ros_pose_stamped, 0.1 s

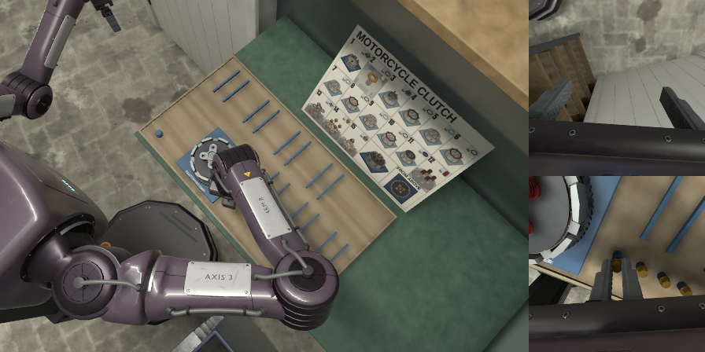R 347 -235 58, 1 0 -100, 37 -93 0, 11. L 545 370 127, 0 1 -100, 50 87 0, 110. Base. Camera 221 -412 1056, 21 15 -97, 60 -80 1
right_pose: {position: {x: 0.3471, y: -0.2348, z: 0.0579}, orientation: {x: -0.982, y: -0.187, z: -0.004, w: 0.001}}
right_gripper: {position: 0.0109}
left_pose: {position: {x: 0.5453, y: 0.3696, z: 0.1267}, orientation: {x: -0.259, y: -0.966, z: -0.003, w: 0.001}}
left_gripper: {position: 0.1100}
base: {forward: 0.0000, left: 0.0000, turn_left: 0.000}

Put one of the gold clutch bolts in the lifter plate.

right_pose: {position: {x: 0.3534, y: -0.2205, z: 0.0843}, orientation: {x: -0.954, y: -0.299, z: -0.001, w: 0.001}}
right_gripper: {position: 0.0000}
left_pose: {position: {x: 0.5449, y: 0.3693, z: 0.1269}, orientation: {x: -0.259, y: -0.966, z: -0.003, w: 0.001}}
base: {forward: -0.0001, left: 0.0000, turn_left: 0.000}
